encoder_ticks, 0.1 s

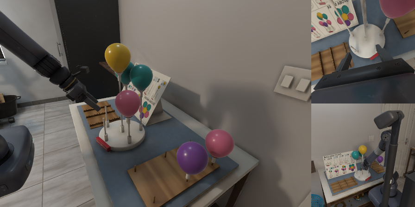R joints -24 16 127 -79 22 100, 426 74 1033, 61 -13 -78, -10 -99 8, 77. Torso joints 578. Base. Camera 321 -548 1340, 50 74 -45, 84 -54 5
1775,2227,3491,1145,2295,3188,77,578,0,0,2048

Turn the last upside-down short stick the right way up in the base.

1708,2308,3507,892,2348,3542,74,578,0,0,2048
